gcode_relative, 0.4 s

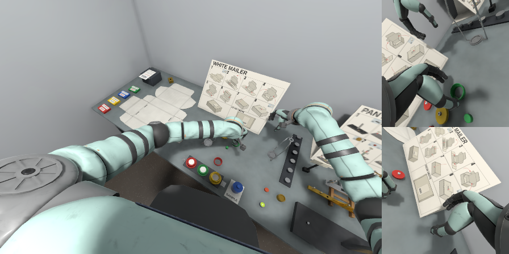R 570 -245 141, 0 0 -100, 96 29 0, 53, tips 13 6 105, 18 72 105, 3 71 105. L 486 -107 59, -1 0 -100, -81 58 1, 53, tips 13 -6 105, 18 -73 105, 3 -72 105. Base. Head 17 52. Camera 95 20 656, 55 18 -82, 29 -96 -2

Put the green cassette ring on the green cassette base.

T1 G91 G1 X0.0 Y0.0 Z0.0 A0.0 B0.0 C0.0 S52.6
T2 G91 G1 X3.5 Y-1.3 Z-3.7 A-0.2 B-0.1 C0.8 S53.0
